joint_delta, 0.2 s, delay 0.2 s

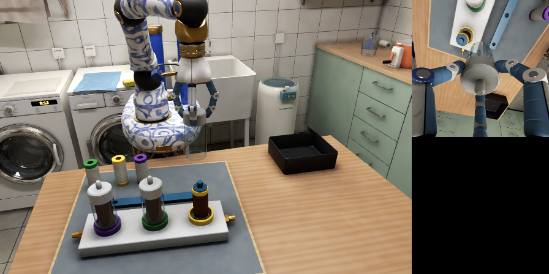R joints 12 34 48 67 -25 88 -139, 558 132 1184, 2 -1 -100, -98 17 -2, 51, tips 0 -34 146, 29 16 146, -29 17 146. Torso joints 582. Base. Camera 1278 70 1507, -88 11 -47, 13 99 -2

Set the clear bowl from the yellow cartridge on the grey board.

R539350448815610295904485t500516495i482488492m518488492
